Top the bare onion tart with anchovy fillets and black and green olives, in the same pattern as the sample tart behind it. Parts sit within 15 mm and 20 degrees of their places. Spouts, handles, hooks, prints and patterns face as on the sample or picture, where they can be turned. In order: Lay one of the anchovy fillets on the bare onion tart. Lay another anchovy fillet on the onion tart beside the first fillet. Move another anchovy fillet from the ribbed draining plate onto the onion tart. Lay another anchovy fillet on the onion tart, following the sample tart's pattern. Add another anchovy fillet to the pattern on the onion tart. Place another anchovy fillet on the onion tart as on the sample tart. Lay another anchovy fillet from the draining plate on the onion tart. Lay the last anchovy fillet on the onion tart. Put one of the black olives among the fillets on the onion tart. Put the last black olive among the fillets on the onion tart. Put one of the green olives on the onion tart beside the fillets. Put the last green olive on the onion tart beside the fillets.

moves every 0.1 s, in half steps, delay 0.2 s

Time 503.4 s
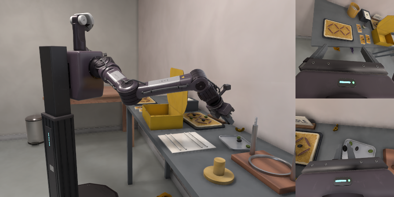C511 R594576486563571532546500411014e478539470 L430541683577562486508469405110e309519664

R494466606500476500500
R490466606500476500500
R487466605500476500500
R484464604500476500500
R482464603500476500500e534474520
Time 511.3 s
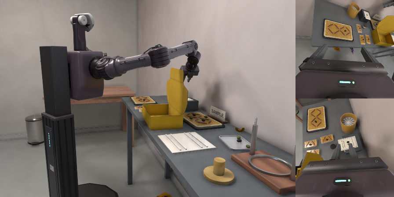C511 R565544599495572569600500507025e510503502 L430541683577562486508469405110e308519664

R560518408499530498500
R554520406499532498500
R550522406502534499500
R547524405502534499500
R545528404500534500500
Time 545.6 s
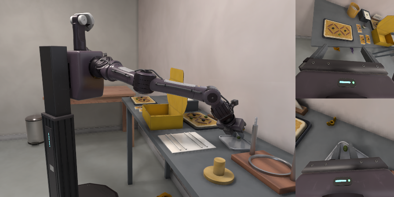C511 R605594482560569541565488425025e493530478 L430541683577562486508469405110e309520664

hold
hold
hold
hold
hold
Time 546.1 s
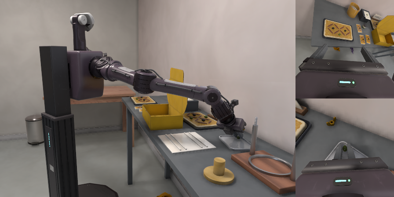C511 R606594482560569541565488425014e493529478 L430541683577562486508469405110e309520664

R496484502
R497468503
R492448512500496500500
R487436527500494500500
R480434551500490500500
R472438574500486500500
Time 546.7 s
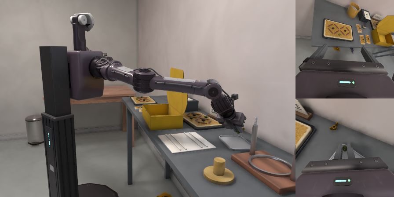C511 R605586484559569542567488426014e492528477 L430541683577562486508469405110e309520664

R469446586501482502500e489510494
R467456594503480501500e495512498 Le499496498
R466462596503478501500e498506501
R463464595501476502500e502496504
R462464596501476502500e509494505
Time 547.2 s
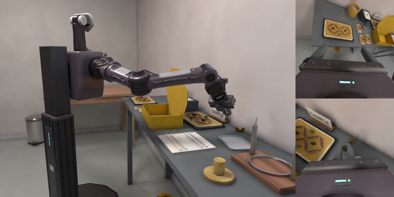C511 R598571506551569551577489437014e488530474 L430541683577562486508470405110e309520664

R460464597501474502500e510492509
R459468595501472502500e518488512
R459468595503470501500e519484514
R456468594503468501500e524478516
R455468594501468502500e528476521
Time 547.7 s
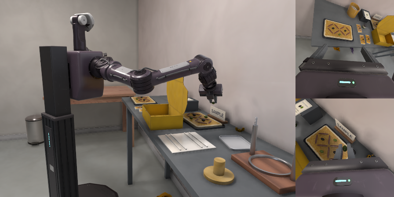C511 R587562533536570562590490458014e490529476 L430541683577562486508469405110e308519664

R455472594501468502500
R455472594501468502500
R453474595501466502500
R452476593500466500500
R451478591500466500500
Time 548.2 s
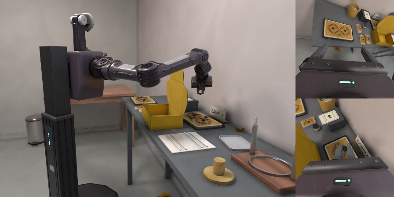C511 R575555559514570570599492488014e497522481 L430541683577562486508469405110e308519664

R449480592501466502500
R449482592501468502500
R449484592501468502500
R447486593501468502500e530460561
R447490591498470501500e526458563
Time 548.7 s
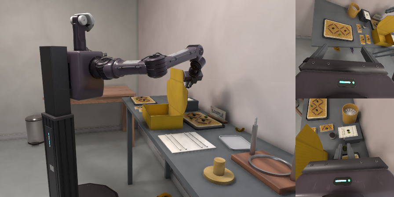C511 R562550586490570571598493520014e506513492 L430541683577562486508469405110e308519664

R446492589500472500500
R446496589501472502500
R447498591501474502500
R447502591498476501500
R446506589498478501500
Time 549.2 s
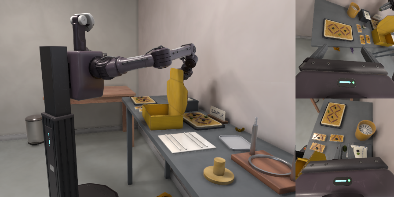C511 R548548612470570564588495547014e513504510 L430541683577562486508469405110e308518664

R443508588501482502500
R445510587501484502500
R447514587500486500500
R445518587500490500500
R446522585500494500500
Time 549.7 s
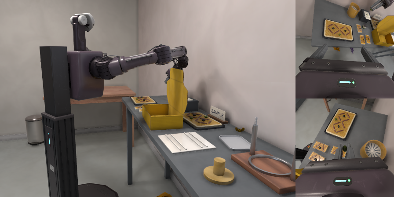C511 R533551637457570556578497563014e516501531 L430541683577562486508469405110e308518664

R446526585500496500500
R446528583
R447532582499502503500
R449534581499506503500
R450540579500510500500
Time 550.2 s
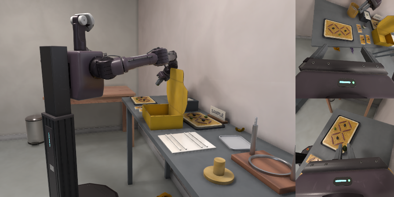C511 R518558662454571554574498567014e515504551 L430541683577562486508469405110e308518664

R453546575500512500500
R458562567500510500500
R465572556500508500500
R478574535500506500500
R489570515502504499500
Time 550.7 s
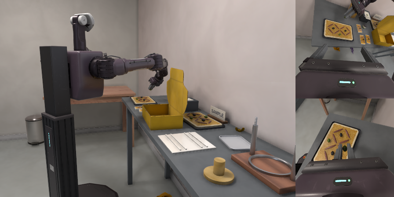C511 R504573683457571556579500561014e509512569 L430541683577562486508469405110e308518664

R497556503
R501538497
R500524496
R498514496500500500511
R498506496
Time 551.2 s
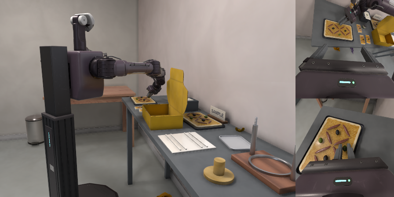C511 R502589687459571557581500559014e506521575 L430541683577562486508469405110e308518664

hold
hold
hold
hold
hold
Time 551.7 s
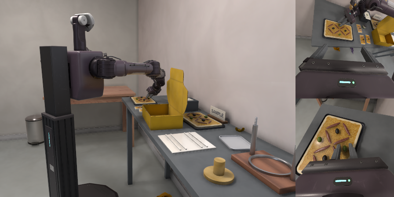C511 R502590687458571557581500559025e506522575 L430541683577562486508469405110e308518664

hold
hold
hold
R501500493
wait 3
R500486496
R502470495
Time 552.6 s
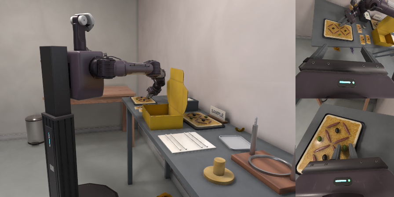C511 R503591687459571557581500559025e506522575 L430541683577562486508469405110e308518664

R505450491500502500500
R511436485500502500540
R522424476499504498540
R530416468497504499540
R535412464497506499540
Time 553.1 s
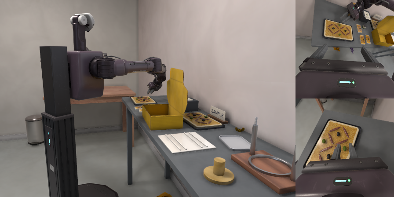C511 R505579685460571558582500558025e508517572 L430541683577562486508469405110e308518664

R535416464497506499540
R528428469497504499540
R522444476500504500540
R517462482500502500539
R510478487
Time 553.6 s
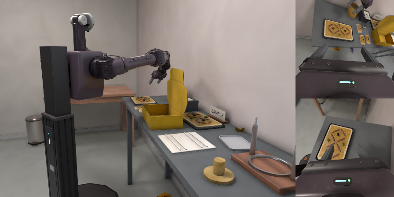C511 R514557677464573558585500553078e511505564 L430541683577562486508469405110e308518664

R504488494
R502494495
hold
R498498496500502500500
hold
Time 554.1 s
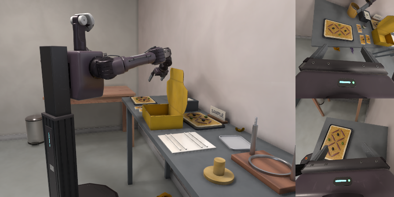C511 R516552675464573558585500553110e511502562 L430541683577562486508469405110e308518664

R500500496500500500500
hold
hold
hold
hold
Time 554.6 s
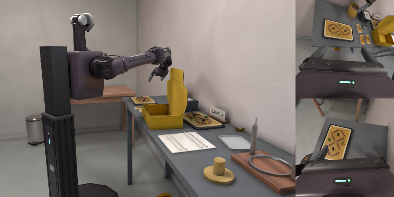C511 R516553675464573558585500552110e511502562 L430541683577562486508469405110e308518664

hold
hold
hold
hold
hold
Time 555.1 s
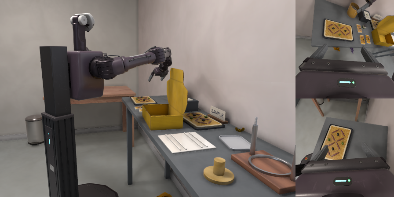C511 R516553675464573558585500552110e511502562 L430541683577562486508469405110e308518664

hold
hold
hold
hold
hold
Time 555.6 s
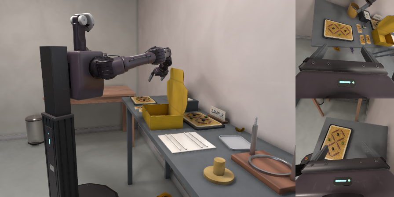C511 R516553675464573558585500552110e511502562 L430541683577562486508469405110e308518664

done
